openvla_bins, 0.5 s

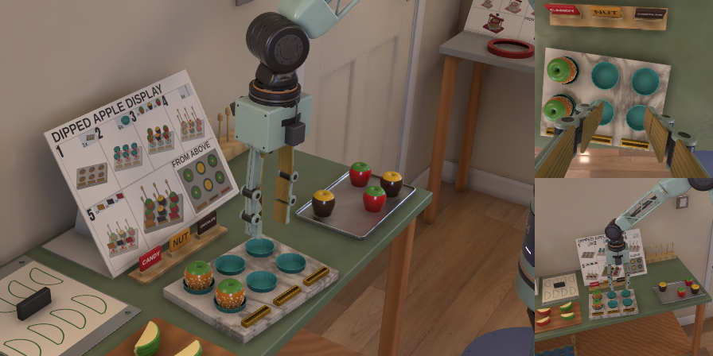R 1 73 1549, -5 89 46, 65 -32 69, 66. Base. Camera 918, 3 -88 -47

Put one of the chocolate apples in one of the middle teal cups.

172 97 206 128 128 128 95 128 128 128
